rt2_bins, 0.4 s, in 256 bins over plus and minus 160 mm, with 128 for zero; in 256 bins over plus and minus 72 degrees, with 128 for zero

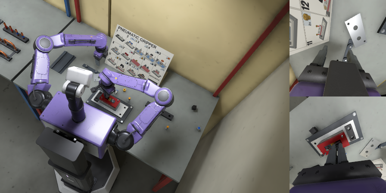R 324 -7 134, -2 0 -100, 37 93 -1, 9. L 560 159 83, 0 0 -100, -99 10 0, 66. Base. Camera -320 -342 1547, 46 8 -88, 40 -91 13

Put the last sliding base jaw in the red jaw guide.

0 130 129 122 129 133 128 255 128 128 128 128 128 128 77 128 128 128
